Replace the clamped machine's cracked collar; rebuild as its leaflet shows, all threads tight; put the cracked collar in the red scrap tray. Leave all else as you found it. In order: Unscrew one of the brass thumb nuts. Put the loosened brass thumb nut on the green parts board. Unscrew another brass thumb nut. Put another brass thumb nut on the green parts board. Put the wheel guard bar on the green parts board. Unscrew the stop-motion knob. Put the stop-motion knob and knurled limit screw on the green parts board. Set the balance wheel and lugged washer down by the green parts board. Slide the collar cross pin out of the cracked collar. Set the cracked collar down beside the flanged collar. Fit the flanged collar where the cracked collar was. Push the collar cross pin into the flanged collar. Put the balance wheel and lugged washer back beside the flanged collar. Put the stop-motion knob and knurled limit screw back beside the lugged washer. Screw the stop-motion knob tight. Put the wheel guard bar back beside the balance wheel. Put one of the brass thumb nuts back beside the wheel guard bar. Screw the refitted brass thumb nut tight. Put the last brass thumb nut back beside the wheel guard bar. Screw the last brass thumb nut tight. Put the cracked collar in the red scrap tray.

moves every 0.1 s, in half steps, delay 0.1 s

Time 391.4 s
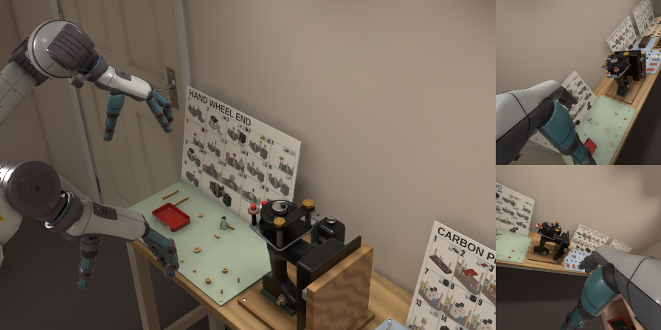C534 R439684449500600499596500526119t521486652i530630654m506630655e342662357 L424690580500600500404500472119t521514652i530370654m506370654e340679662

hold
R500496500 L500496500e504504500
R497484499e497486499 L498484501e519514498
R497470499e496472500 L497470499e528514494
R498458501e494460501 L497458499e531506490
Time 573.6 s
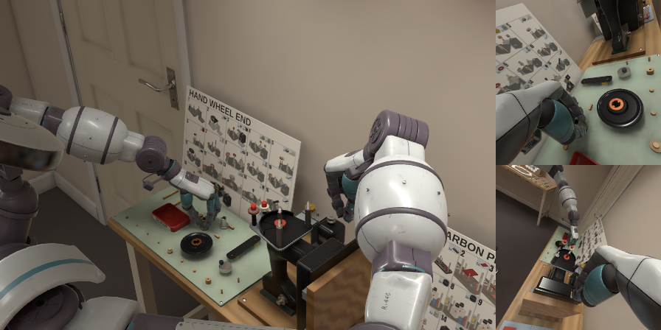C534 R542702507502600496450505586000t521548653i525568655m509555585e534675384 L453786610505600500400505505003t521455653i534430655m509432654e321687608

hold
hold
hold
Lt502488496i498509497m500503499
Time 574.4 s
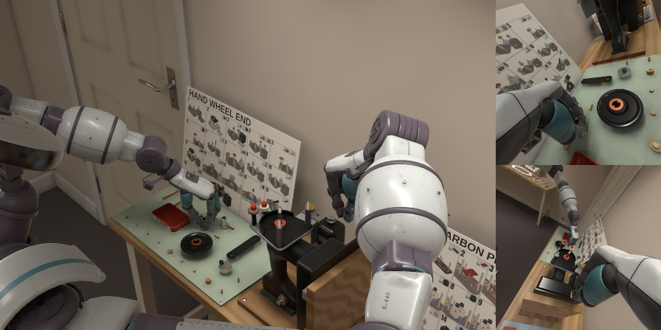C534 R542702507502600496450505586000t521548653i525568655m509555585e534675384 L453786610505600500400505505005t521456654i534429656m509432655e321687608

Li500499500m500499500
Lt500502500i499498500m500497500
Lt500506500i499493499m500492500
Lt500508500i499489499m500488500
Lt500505500i500493499m500492500
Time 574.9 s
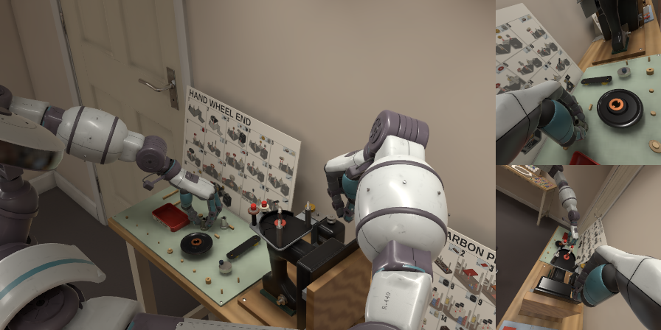C534 R542702507502600496450505586000t521548653i525568655m509555585e534675384 L453786610505600500400505505016t521461654i533424655m509426655e321687608

Lt500501500i501498500m500497500
Li501502500
hold
Li500501500
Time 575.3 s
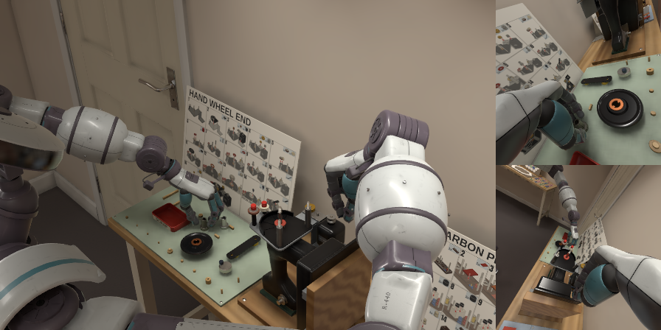C534 R542702507502600496450505586000t521548653i525568655m509555585e534675384 L453786610505600500400505505023t521464654i534421655m509420654e321687608

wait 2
L498482501
L500462500
L508444503
L520442504
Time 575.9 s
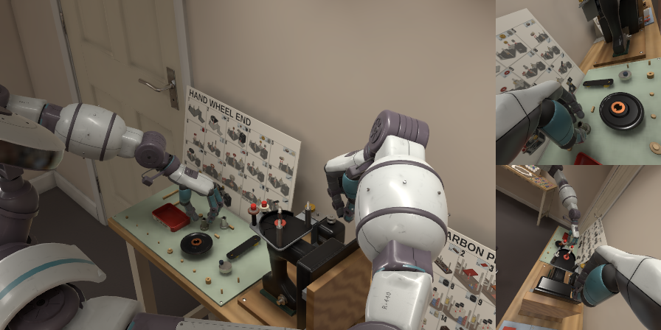C534 R542702507502600496450505586000t521548653i525568655m509555585e534675384 L453781610505600500400505505023t521464654i534421655m509420654e320686608

L540458510499498503500e535482508
L555480514500500504500
L557496513500500504500
L548500513500500504500
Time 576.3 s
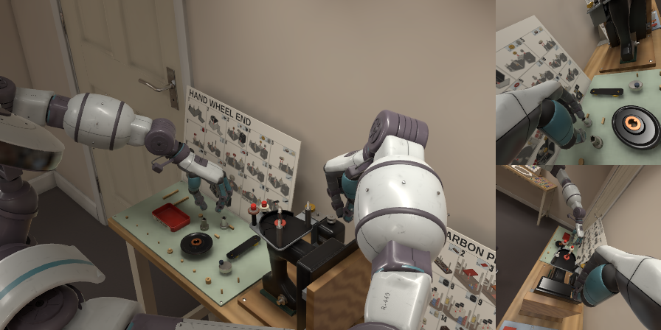C534 R542702507502600496450505586000t521548653i525568655m509555585e534675384 L462774612503600500400503505023t521464654i534421655m509420654e326683609

L536498510
L525496506
L514500502
hold
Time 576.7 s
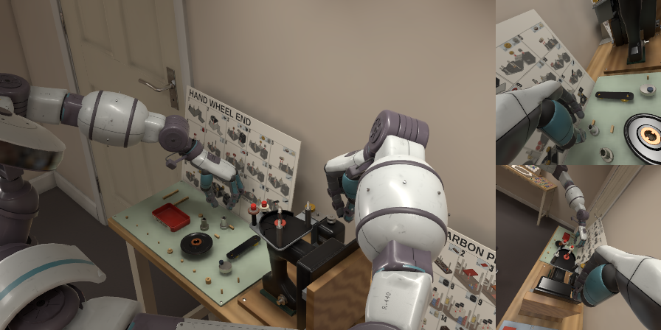C534 R542702507502600496450505586000t521548653i525568655m509555585e534675384 L469773614502600499400502505023t521464654i534421655m509420654e334684610

hold
hold
hold
L497510495
L494524487500500496500
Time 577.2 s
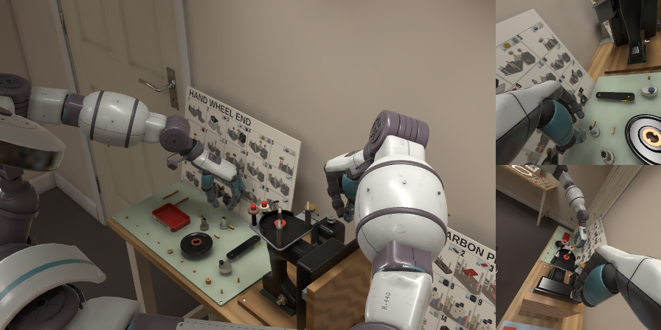C534 R542702507502600496450505586000t521548653i525568655m509555585e534675384 L469774614502600500400502504023t521464654i534421655m509420654e335684610

L494538483e493508499
L493540486500500496500
L498536492
L498534496
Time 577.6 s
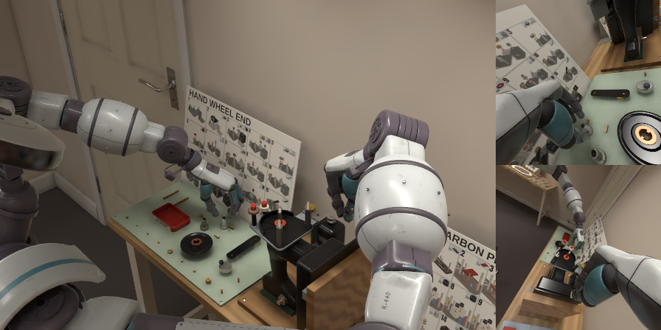C534 R542702507502600496450505586000t521548653i525568655m509555585e534675384 L468781611505600500400505504023t521464654i534421655m509420654e334686610

L500526500
L500518500
L500510500
hold
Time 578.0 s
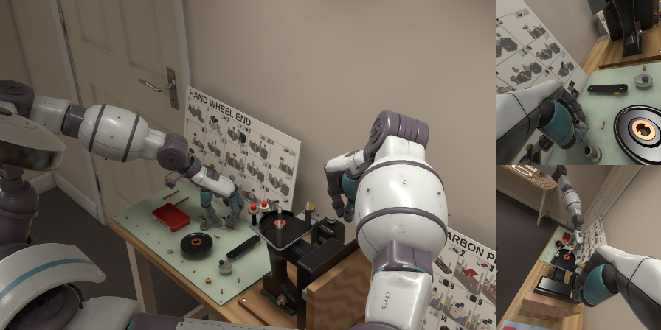C534 R542702507502600496450505586000t521548653i525568655m509555585e534675384 L468786611505600500400505504023t521464654i534421655m509420654e335689610

hold
Lt500497500i500502500m500502500
Lt500494500i500505500m500505500
Lt500494500i500505500
Lt500494500i500506500m500505500
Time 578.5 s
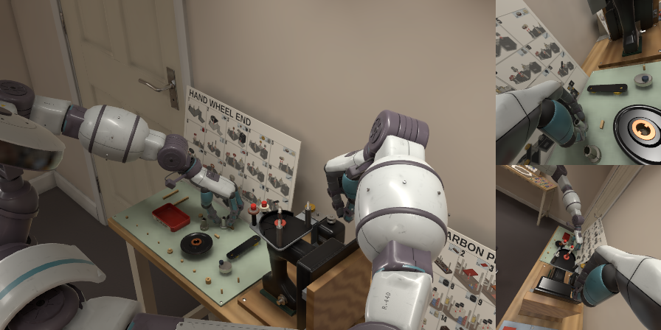C534 R542702507502600496450505586000t521548653i525568655m509555585e534675384 L468786611505600500400505505015t521460654i534424655m509423655e335689610

Lt500494500i500506500m500505500
Lt500497500i500506500m500505500
Rt499503499 Lt500500499i499501499m500505500
Lm500505500
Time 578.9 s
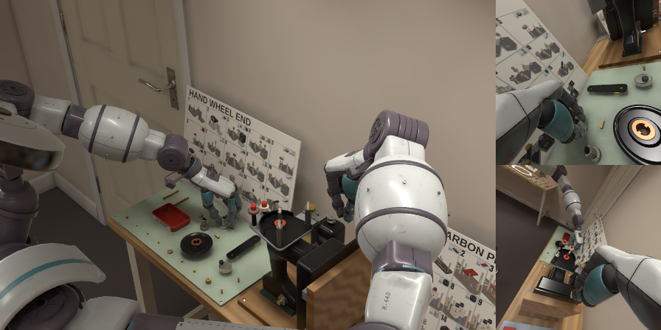C534 R542702507502600496450505586000t521548653i525568655m509555585e534675384 L468786611505600500400505505007t521456654i535428656m509429655e335689610

Lt501494499i499504499m500501500
Lt501489498i499507499m500501499
Lt501486496i499508498m500502497
hold
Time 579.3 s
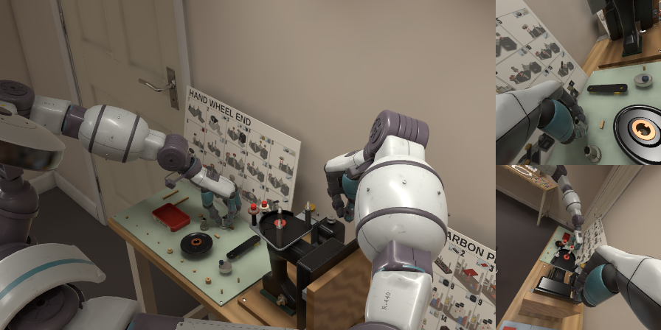C534 R542702507502600496450505586000t520548653i525568655m509555585e534675384 L468786611505600500400505505005t521455654i534429655m509431655e335689610

Lm500504498
Lt502489497
hold
L500496500
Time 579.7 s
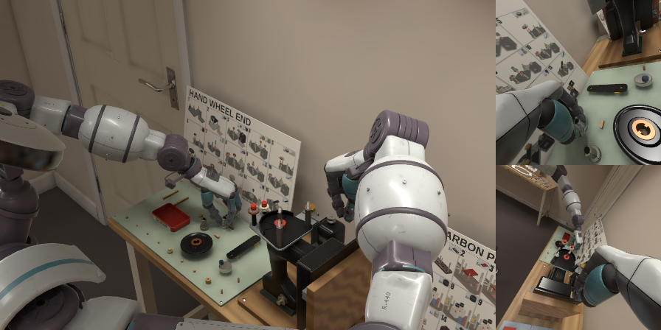C534 R542702507502600496450505586000t520548653i525568655m509555585e534675384 L468786611505600500400505505004t520454653i534429655m509431654e335689610

L500482500
L502462499
L502436495e487472500
L506414489e487464500
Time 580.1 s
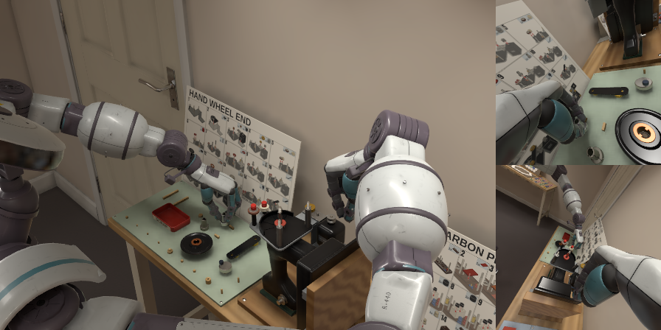C534 R542702507502600496450505586000t520548653i525568655m509555585e534675384 L468781610505600500400505505004t520454653i534429655m509431654e334688610

L509398481500498500500i498508498e487458500
L511394473e491458500
L513390467500498500500e497456499
L515390466t502487496i498509497m500505498e499456498
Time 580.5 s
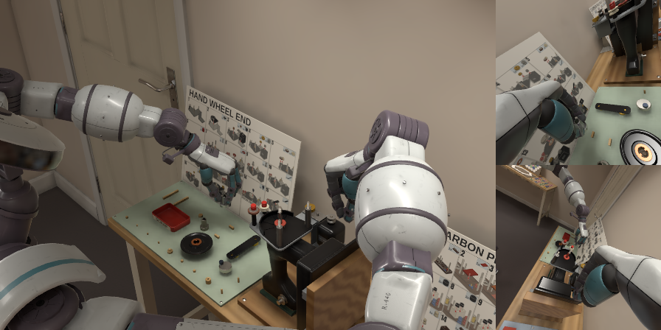C534 R542702507502600496450505586000t520548653i525568655m509555585e534675384 L470760606505600500400505503004t520454653i534429656m509431654e332680610

Rt501504499 L514390465t502488497i499508497m500504498e499458498
L514392465498498501500t502489497e504460498
L514392465e508460498
L517388466500498500500t502487496e512458497
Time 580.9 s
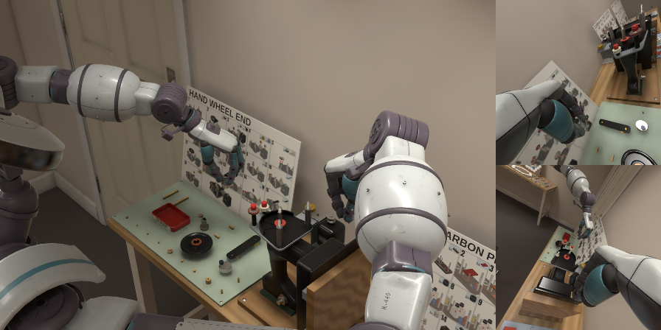C534 R542702507502600495450505586000t521549653i525568655m509555585e534675384 L473738599506600500400506502004t521455654i535430655m509431654e331671610

L516390464500498500500t502486496i498508497m499505498e518456496
L516394459t502489497i498507498m500504499e520454495
L524402451500498500500e529454495
L530414437501496502500m500504498e544454495
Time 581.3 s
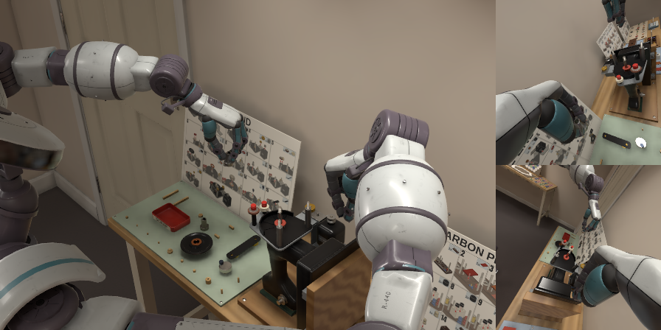C534 R542702507502600496450505586000t521549653i525568655m509555585e534674384 L476716591506600500400506501004t521454654i535430655m509431655e334662609

L541428423e555452494
L549450411498498501500e567456493
L554474404498496501500i498507497e574462492
L555488401e585468489
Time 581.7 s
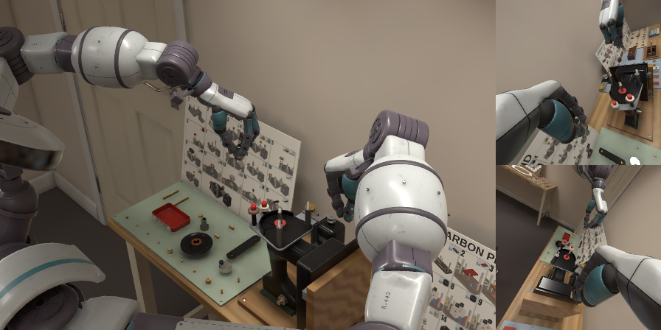C534 R542702507502600495450505586000t521549653i525568655m509555585e534675384 L485702575505600500400505498004t521454654i535430656m509431654e345653608

L555500399500498500500t502488496e586472486
L555502401502498499500t502487496i498508497m500505498e587472484
L552504407t502489496m500504498e584474481
L547502416499498498500t502488496m499505498e578480479
